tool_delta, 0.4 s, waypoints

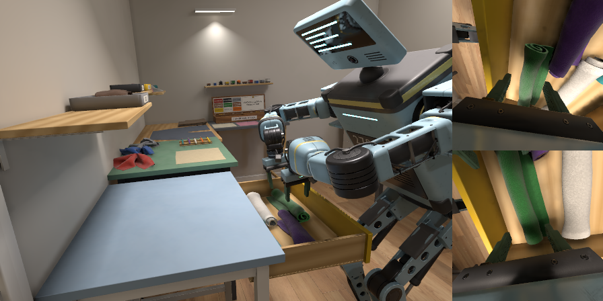R 210 432 1057, 14 99 -6, -97 12 -19, 70. L 249 432 927, 7 96 28, -97 13 -19, 66. Base. Camera 1162, -1 25 97, 100 5 0

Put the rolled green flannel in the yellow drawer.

R506498467495500500500 L494499467495500501500
